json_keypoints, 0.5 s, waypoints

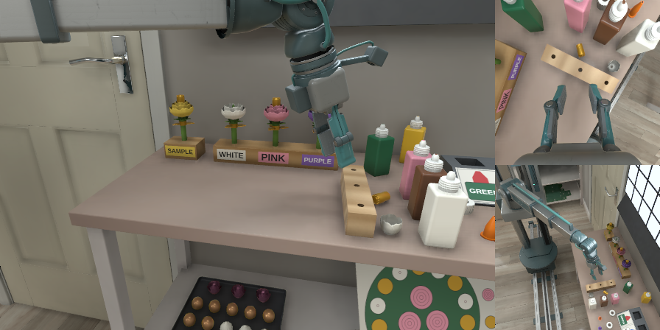R 763 460 902, 30 17 -94, 48 -88 -1, 40. Base. Camera 737 -37 1077, -22 90 -38, 97 23 -1
{"arm": {"points": [727.0, 440.3, 1015.1, 748.3, 486.8, 902.5, 777.0, 434.2, 902.2]}, "base": [0.0, 0.0, 0.000]}

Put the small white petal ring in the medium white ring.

{"arm": {"points": [806.2, 394.6, 988.2, 841.3, 431.7, 875.5, 851.8, 372.6, 875.3]}}
